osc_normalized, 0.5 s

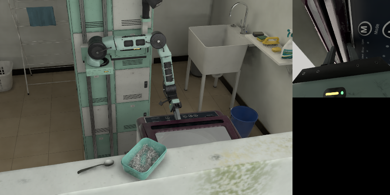R 539 348 961, 85 4 -53, -53 3 -85, 38. Camera 2019 -222 2211, -80 19 -57, 22 98 2

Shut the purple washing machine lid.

[-0.140, 0.006, 0.103, 0.000, 0.000, 0.000, 0.21]
